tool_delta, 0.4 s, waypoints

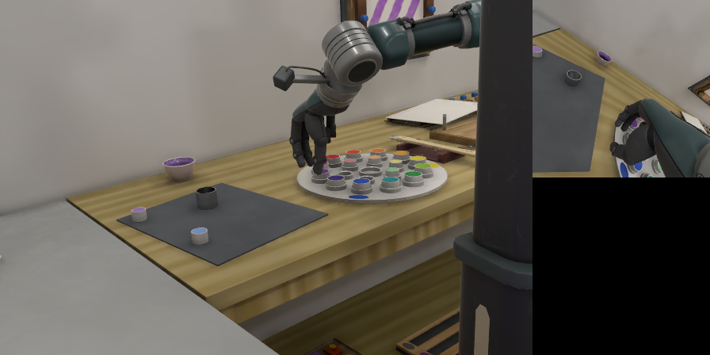R 56 294 967, -2 100 5, -40 -5 92, 27, tips 15 26 125, 24 68 125, 6 68 126, -10 40 66, -22 39 59. Base. Camera 372, -2 31 95, 100 7 0

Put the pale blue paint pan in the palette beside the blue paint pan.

R660466501504500478501t500500500i500500500m500500500r500500500l500500500 B500500500
